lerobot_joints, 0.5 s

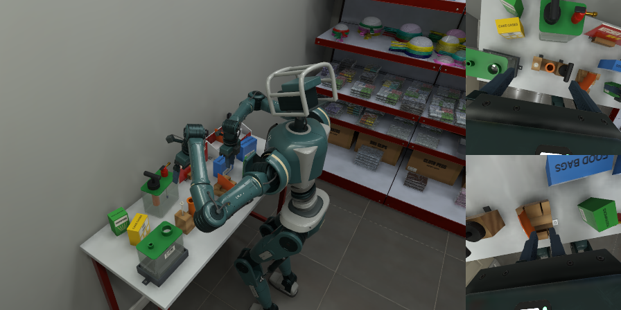R joints 92 6 -87 108 -87 93 -78, 315 55 168, -1 -1 -100, 0 -100 1, 24. L joints 153 87 -116 127 -74 106 -137, 324 361 323, 26 0 -97, 1 -100 0, 110. Torso joints 398. Base. Camera -365 1116 1170, 42 -68 -60, -84 -55 3
{"right_j1.pos": 91.8, "right_j2.pos": 5.8, "right_j3.pos": -87.2, "right_j4.pos": 107.9, "right_j5.pos": -86.9, "right_j6.pos": 92.6, "right_j7.pos": -77.6, "right_grip.pos": 21, "left_j1.pos": 153.4, "left_j2.pos": 86.5, "left_j3.pos": -116.3, "left_j4.pos": 126.9, "left_j5.pos": -74.3, "left_j6.pos": 106.2, "left_j7.pos": -137.4, "left_grip.pos": 100, "t1.pos": 397.5, "forward.pos": 0.0, "left.pos": 0.0, "turn_left.pos": 0.0}

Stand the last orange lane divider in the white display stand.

{"right_j1.pos": 90.3, "right_j2.pos": -3.7, "right_j3.pos": -89.2, "right_j4.pos": 105.0, "right_j5.pos": -89.3, "right_j6.pos": 90.3, "right_j7.pos": -71.0, "right_grip.pos": 21, "left_j1.pos": 153.4, "left_j2.pos": 86.6, "left_j3.pos": -116.3, "left_j4.pos": 126.9, "left_j5.pos": -74.3, "left_j6.pos": 106.2, "left_j7.pos": -137.4, "left_grip.pos": 100, "t1.pos": 397.5, "forward.pos": 0.0, "left.pos": 0.0, "turn_left.pos": 0.0}
